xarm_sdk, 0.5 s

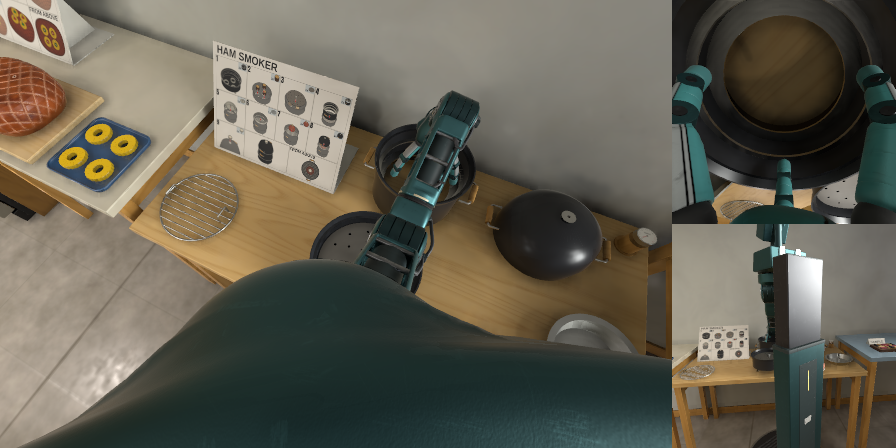R 543 -322 136, 0 0 -100, -94 34 0, 148, tips 0 -84 153, 73 42 153, -73 42 153. Base. Camera 92 -11 776, 44 -8 -89, -17 -99 0
arm.set_servo_cartesian([542.9, -322.1, 135.8, -179.7, -0.1, -109.9])
arm.set_gripper_position(850)
arm.move_thumb(0.0, -84.3, 152.8)
arm.move_index(73.2, 42.2, 153.0)
arm.move_middle(-73.3, 42.3, 152.8)
base.move(0.0, 0.0, 0.0)

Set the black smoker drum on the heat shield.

arm.set_servo_cartesian([542.9, -322.3, 80.4, -179.5, -0.2, -109.8])
arm.move_index(73.1, 42.1, 153.1)
arm.move_middle(-73.3, 42.2, 152.8)
